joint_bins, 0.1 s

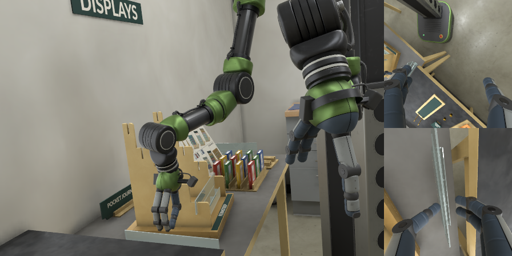R joints -34 17 64 -8 -102 -21, 485 49 114, 18 26 -95, 55 77 32, 27, tips 0 -23 146, 12 21 147, -12 21 147. L joints 49 -6 129 -16 -103 -145, 281 463 325, 0 -26 -97, -1 97 -26, 126, tips 0 75 145, 12 -74 147, -12 -74 147. Torso joints 781. Base. Camera 559 921 504, -19 -97 -16, -97 21 -11

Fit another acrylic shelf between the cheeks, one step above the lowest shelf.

128 130 119 128 135 129 34 128 128 128 128 128 128 128 128 128 128 128 128 128 128 128 255 128 128 128 128 128 128 128 128 128 128 128 128 128
